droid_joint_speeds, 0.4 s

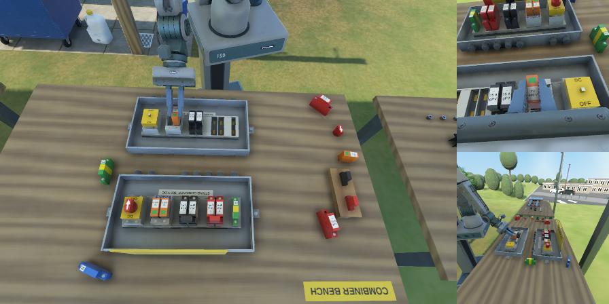R joints 79 29 37 139 -21 -29 168, 453 -293 86, 75 -24 -62, -31 -95 0, 17. Torso joints 504. Base. Camera 862 -293 606, -42 18 -89, 31 95 5

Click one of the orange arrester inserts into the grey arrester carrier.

[0.04, 0.10, 0.04, 0.00, 0.11, -0.04, -0.17, 1.00, 0.003, 0.000, 0.000, 0.000]
